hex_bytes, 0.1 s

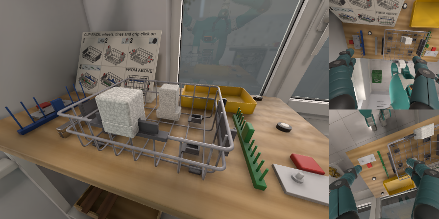R 137 -74 119, -6 100 1, -83 -5 56, 101, tips 0 -60 146, 12 58 147, -12 58 147. L -159 -189 401, 0 100 0, 96 0 -28, 126, tips 0 75 145, 12 -74 147, -12 -74 147. Base. Head 16 30. Camera 233, 0 50 86, 100 0 0

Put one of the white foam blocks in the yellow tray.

87B8C18877C680F97451980081D7FE8007CA7FD8007CA7FD800800800800800800000800800800800800800800800800800800800800800
